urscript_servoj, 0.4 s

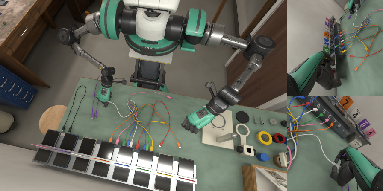R joints 26 68 -54 140 13 -79 74, 372 -211 35, 2 -9 -100, 99 -10 3, 2, tips 18 34 106, 19 57 108, 7 45 62, -10 43 55, -22 42 51. L joints 93 84 -81 118 97 -54 -40, 483 281 230, 33 15 -93, -42 91 0, 14, tips 17 -26 106, 17 -68 108, 6 -44 75, -10 -40 66, -21 -39 60. Torso joints 264. Base. Camera 672 90 909, -41 -9 -91, -20 98 0
servoj([0.4541, 1.1906, -0.9471, 2.4353, 0.2333, -1.3733, 1.2957]) # right
rq_move(249) # right
set_thumb([0.018, 0.034, 0.106]) # right
set_index([0.019, 0.057, 0.108]) # right
set_middle([0.007, 0.045, 0.062]) # right
set_ring([-0.010, 0.043, 0.055]) # right
set_little([-0.022, 0.042, 0.051]) # right
servoj([1.6216, 1.4706, -1.4134, 2.0573, 1.6943, -0.9344, -0.6947]) # left
rq_move(217) # left
set_thumb([0.017, -0.026, 0.106]) # left
set_index([0.017, -0.068, 0.108]) # left
set_middle([0.006, -0.044, 0.075]) # left
set_ring([-0.010, -0.040, 0.066]) # left
set_little([-0.021, -0.039, 0.060]) # left
set_torso([0.264])
set_base([0.000, 0.000, 0.0000])

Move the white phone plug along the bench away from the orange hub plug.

servoj([0.4010, 1.1350, -1.0610, 2.4329, 0.0631, -1.4234, 1.4046]) # right
rq_move(255) # right
set_thumb([0.019, 0.045, 0.100]) # right
set_index([0.021, 0.047, 0.102]) # right
set_ring([-0.010, 0.042, 0.056]) # right
set_little([-0.021, 0.042, 0.050]) # right
servoj([1.6228, 1.4706, -1.4124, 2.0576, 1.6945, -0.9358, -0.6942]) # left
rq_move(215) # left
set_index([0.018, -0.068, 0.107]) # left
set_middle([0.006, -0.044, 0.074]) # left
set_little([-0.022, -0.039, 0.059]) # left
set_base([0.000, 0.000, 0.0001])
